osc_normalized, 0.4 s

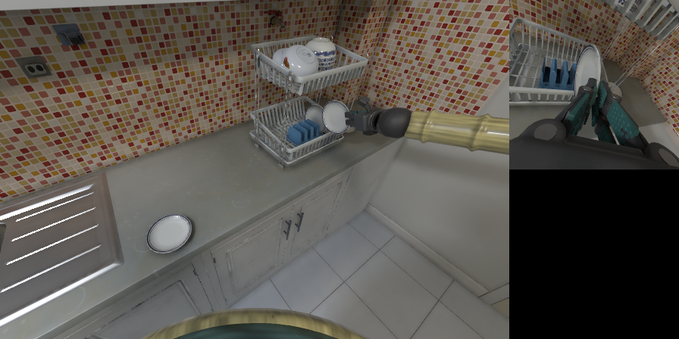R 861 -386 1102, 90 10 -42, 19 -96 18, 5. Base. Camera 133 -3 1495, 74 -1 -67, -2 -100 0

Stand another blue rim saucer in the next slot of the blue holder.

[0.282, 0.174, -0.095, 0.042, 0.008, 0.022, 0.99, 0.000, 0.000, 0.000]
